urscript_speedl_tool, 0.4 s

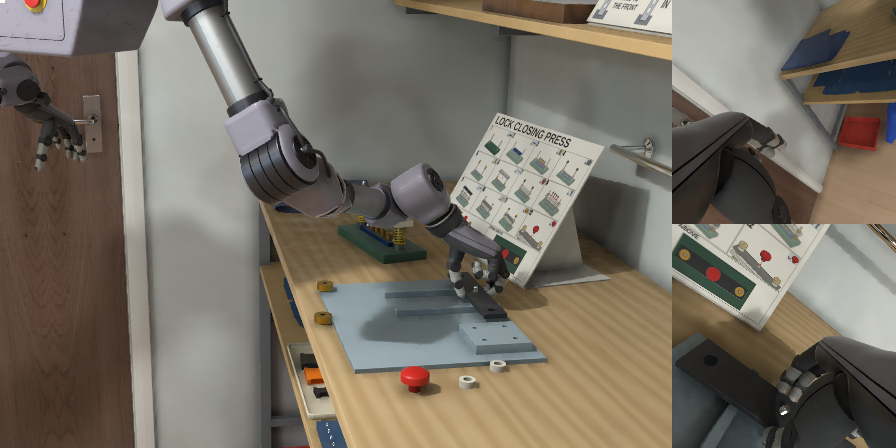R 253 559 1574, 4 100 0, 99 -4 17, 34, tips 15 23 124, 23 72 125, 5 72 125, -11 40 63, -27 38 57. L -582 415 1959, 0 100 0, -49 0 -87, 96, tips 15 12 123, 26 -105 124, 5 -106 125, -16 -106 122, -40 -102 103. Base. Camera 589, 0 27 96, 100 -1 0

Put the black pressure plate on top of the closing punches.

speedl(in_tool([0.018, -0.004, -0.042, 0.00, 0.00, -0.01]), a=5) # right
rq_move(205) # right
set_thumb([0.000, 0.000, 0.000]) # right
set_index([-0.001, -0.003, 0.000]) # right
set_middle([0.000, -0.003, 0.000]) # right
set_ring([0.000, 0.000, -0.007]) # right
set_little([0.000, 0.000, -0.003]) # right
speedl(in_tool([0.000, 0.000, 0.000, 0.00, 0.00, 0.00]), a=5) # left
rq_move(0) # left
set_thumb([0.000, 0.000, 0.000]) # left
set_index([0.000, 0.000, 0.000]) # left
set_middle([0.000, 0.000, 0.000]) # left
set_ring([0.000, 0.000, 0.000]) # left
set_little([0.000, 0.000, 0.000]) # left
set_base([0.000, 0.000, 0.000])
